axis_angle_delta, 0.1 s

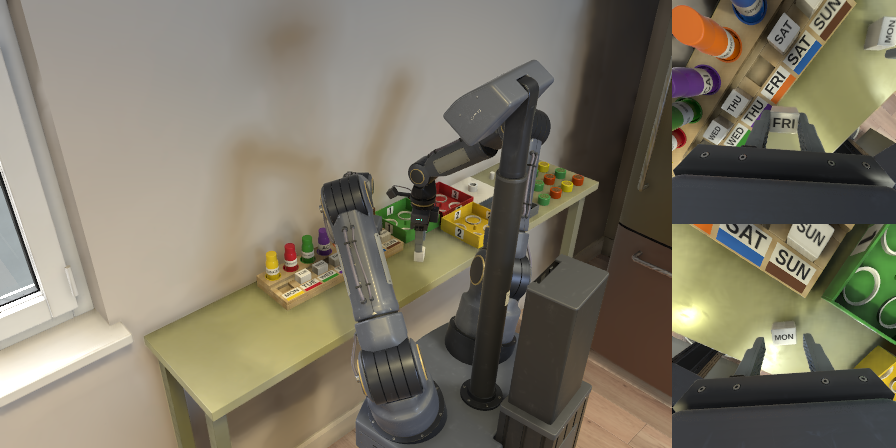R 383 -350 57, 0 0 -100, 46 -89 0, 51. L 455 -177 80, 6 -14 -99, -91 -42 0, 35. Camera -459 908 1053, 58 -62 -53, -74 -67 -2

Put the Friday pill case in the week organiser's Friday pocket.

right position: 0.0 0.0 -0.2; rotation: -0.48 0.24 -0.85 0.2
left position: 2.2 -1.4 0.5; rotation: -0.01 -0.01 1.00 22.5; gripper: 3.2
